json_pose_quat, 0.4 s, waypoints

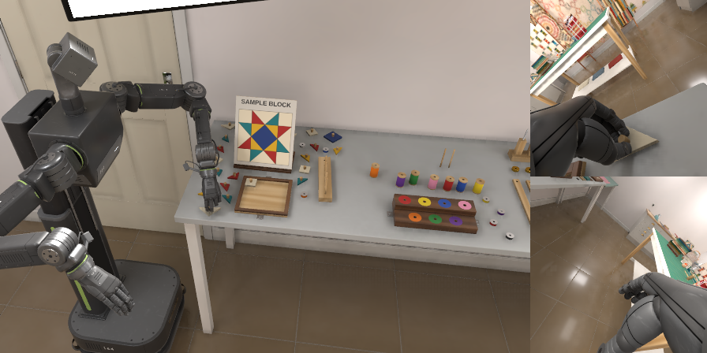R 356 -522 219, 0 0 -100, 98 -21 0, 81, tips 13 -10 103, 18 89 104, 3 90 105, -11 90 102, -24 88 86. L 445 32 21, 0 -1 -100, -35 94 -1, 5, tips 13 -30 105, 20 -49 105, 5 -48 105, -8 -34 54, -18 -33 49. Base. Camera 845 -1132 1200, -12 75 -65, 99 15 -1
{"right": {"position": [0.356, -0.522, 0.219], "rotation": [0.001, -0.777, -0.630, 0.000], "gripper": 0.081, "thumb": [0.013, -0.010, 0.103], "index": [0.018, 0.089, 0.104], "middle": [0.003, 0.090, 0.105], "ring": [-0.011, 0.090, 0.102], "little": [-0.024, 0.088, 0.086]}, "left": {"position": [0.445, 0.032, 0.021], "rotation": [0.000, 0.176, -0.984, 0.004], "gripper": 0.005, "thumb": [0.013, -0.030, 0.105], "index": [0.020, -0.049, 0.105], "middle": [0.005, -0.048, 0.105], "ring": [-0.008, -0.034, 0.054], "little": [-0.018, -0.033, 0.049]}, "base": [0.000, 0.000, 0.000]}

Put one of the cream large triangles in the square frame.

{"left": {"position": [0.444, 0.033, 0.028], "gripper": 0.000, "thumb": [0.013, -0.037, 0.103], "index": [0.019, -0.045, 0.104], "middle": [0.005, -0.045, 0.104], "ring": [-0.008, -0.034, 0.052], "little": [-0.017, -0.033, 0.047]}}
